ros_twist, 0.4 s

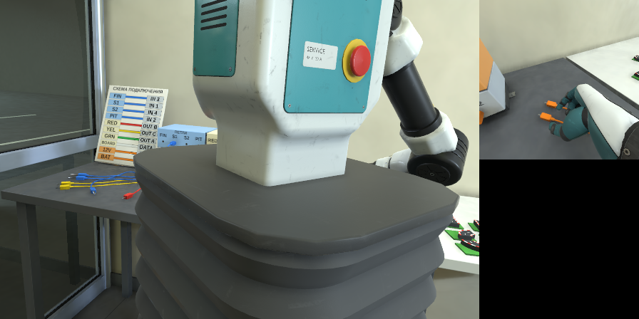R 370 -581 57, 61 -7 -79, -11 -99 0, 17, tips 15 25 125, 15 69 125, 6 44 74, -10 40 66, -22 39 59. Base. Camera -348 295 395, 79 -58 -23, -58 -81 6

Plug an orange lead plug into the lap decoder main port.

twist: {linear: {x: 0.066, y: -0.024, z: -0.061}, angular: {x: 0.00, y: 0.00, z: -0.01}}
gripper: {position: 0.017}
thumb: {thumb_x: 0.000, thumb_y: 0.000, thumb_z: 0.000}
index: {index_x: 0.000, index_y: 0.000, index_z: 0.000}
middle: {middle_x: 0.000, middle_y: 0.000, middle_z: 0.000}
ring: {ring_x: 0.000, ring_y: 0.000, ring_z: 0.000}
little: {little_x: 0.000, little_y: 0.000, little_z: 0.000}
cmd_vel: {linear: {x: 0.000, y: 0.000}, angular: {z: 0.000}}
